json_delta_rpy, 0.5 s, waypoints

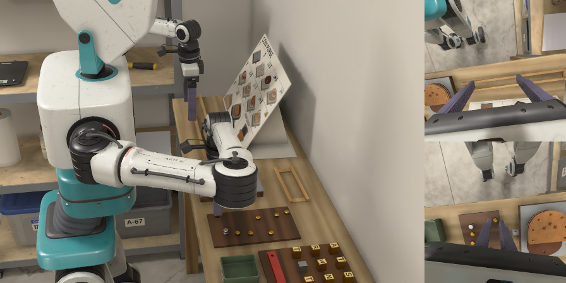R 351 -104 41, 0 0 -100, 30 95 0, 22. L 344 315 127, 0 0 -100, 5 100 0, 120. Base. Camera 102 -1215 957, 17 83 -53, 98 -20 0

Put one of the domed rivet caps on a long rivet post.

{"right": {"position": {"x": -0.1, "y": -0.8, "z": -19.9}, "grip": 0.00}, "left": {"position": {"x": 0.2, "y": -0.3, "z": 0.0}}, "base": {"forward": -0.1, "left": 0.0, "turn_left": 0.0}}
